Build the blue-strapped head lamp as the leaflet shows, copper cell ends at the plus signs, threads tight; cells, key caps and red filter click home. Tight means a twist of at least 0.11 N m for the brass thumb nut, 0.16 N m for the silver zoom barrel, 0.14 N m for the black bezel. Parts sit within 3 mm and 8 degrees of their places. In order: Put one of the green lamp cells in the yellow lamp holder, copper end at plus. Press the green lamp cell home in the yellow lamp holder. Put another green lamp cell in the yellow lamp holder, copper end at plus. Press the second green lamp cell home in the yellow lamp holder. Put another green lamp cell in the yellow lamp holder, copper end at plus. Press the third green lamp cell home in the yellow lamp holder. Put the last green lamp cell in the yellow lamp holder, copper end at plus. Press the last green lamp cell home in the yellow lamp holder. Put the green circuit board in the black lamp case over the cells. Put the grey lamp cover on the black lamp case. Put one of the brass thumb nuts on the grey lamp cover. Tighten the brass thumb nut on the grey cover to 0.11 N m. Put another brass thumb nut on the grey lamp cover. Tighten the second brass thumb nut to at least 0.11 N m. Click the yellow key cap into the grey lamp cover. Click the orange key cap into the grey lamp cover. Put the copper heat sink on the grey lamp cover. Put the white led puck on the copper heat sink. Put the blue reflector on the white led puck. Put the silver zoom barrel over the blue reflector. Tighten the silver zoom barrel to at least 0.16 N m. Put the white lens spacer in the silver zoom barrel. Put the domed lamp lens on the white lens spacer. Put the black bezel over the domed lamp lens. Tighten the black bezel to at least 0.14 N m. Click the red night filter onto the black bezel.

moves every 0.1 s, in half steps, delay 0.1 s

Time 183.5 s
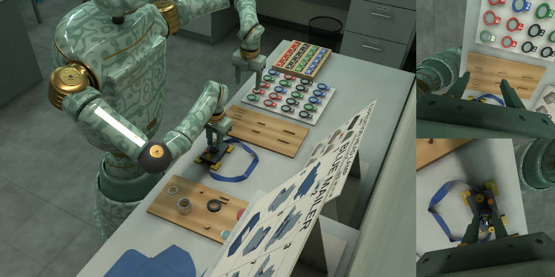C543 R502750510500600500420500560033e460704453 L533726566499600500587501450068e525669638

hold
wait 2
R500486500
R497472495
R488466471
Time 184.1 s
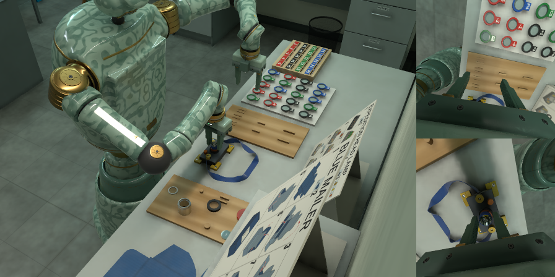C543 R502748510500600499420500560033e461702452 L533726566499600500587501450068e525669638

R477466440
R465472411e449486427
R457482390499500502520e429494419
R455490383
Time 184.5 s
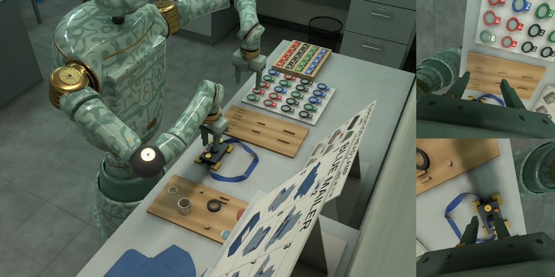C543 R497741495500600500420500560033e450699437 L533726566499600500587501450068e525669638

R455496383
R453500382
R453504382
R455510385500502500500
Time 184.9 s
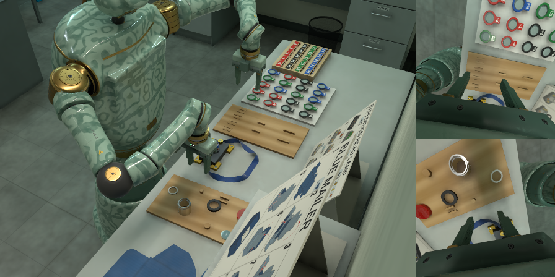C543 R487741470500600500420500560053e430698423 L533726566499600500587501450068e525669638

R458516393
R469522419497500501500
R480524450
R491514476
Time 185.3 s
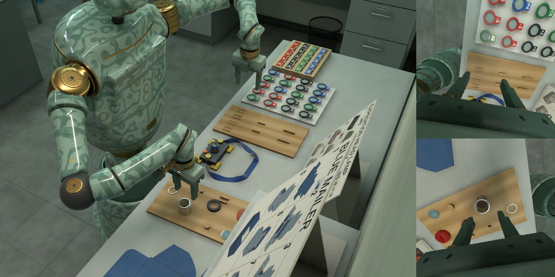C543 R479745450500600500420500560053e414699418 L533726566499600500587501450068e525669638

hold
hold
R499500502
hold
hold
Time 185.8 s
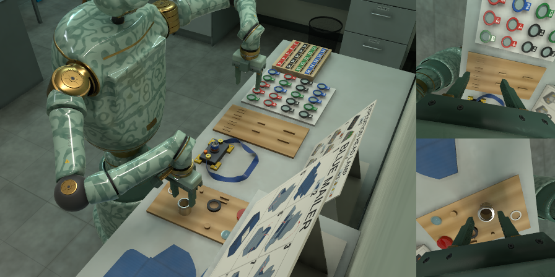C543 R478746448500600499420500561053e414699418 L533726566499600500587501450068e525669638

hold
R499520502
R499540504e494532513
R499540502500502500500
R498530499
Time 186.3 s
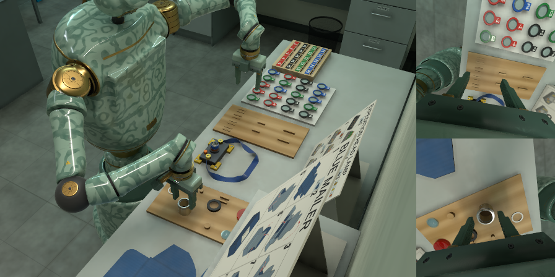C543 R478751449499600500420500561053e413704420 L533726566499600500587501450068e525669638

R498516499
hold
hold
R499498502500500500493
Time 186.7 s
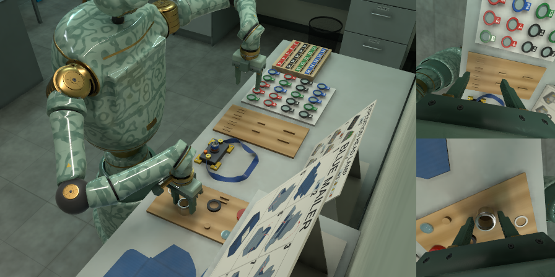C543 R478754448499600499421500561053e412705421 L533726566499600500587501450068e525669638

hold
R500500500
hold
hold
R500498500500500500497
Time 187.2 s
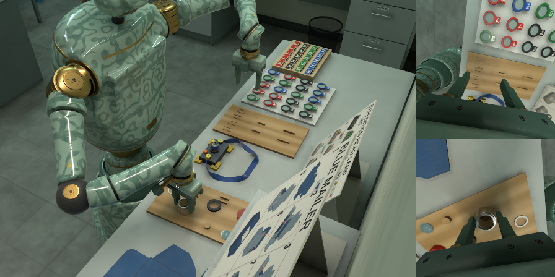C543 R478755448499600499421500561046e412705421 L533726566499600500587501450068e525669638

hold
hold
R497500501500500500496
hold
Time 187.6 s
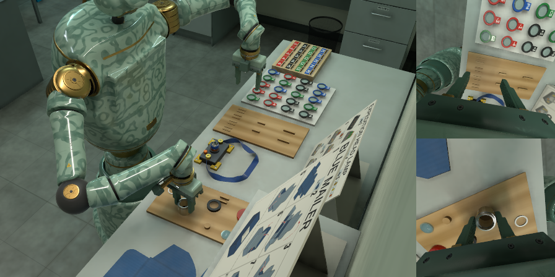C543 R478754448499600499421500561040e412705421 L533726566499600500587501450068e525669638

hold
R500500500500500500490
hold
hold
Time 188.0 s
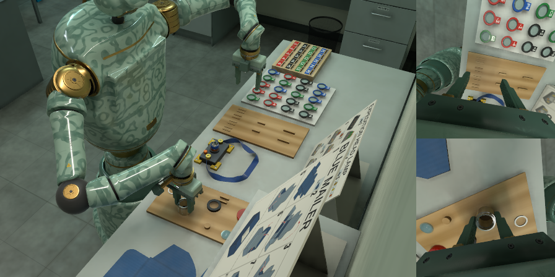C543 R478754448499600499421500561040e412705421 L533726566499600500587501450068e525669638

hold
R500494500
R501486504501498498500
R510470528501492498500
R522456557500484500500
R532456586499474502500
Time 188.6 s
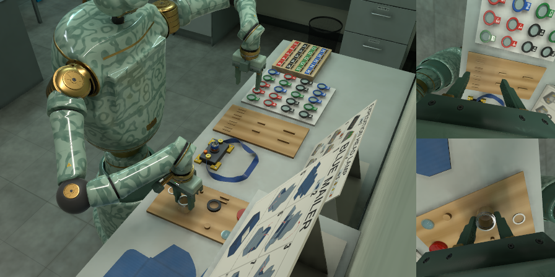C543 R480750453500600500418500558040e418703421 L533726566499600500587501450068e525669638

R538462604499470502500
R542470614500468500500
R543474616501466498500
R543480616500466500500
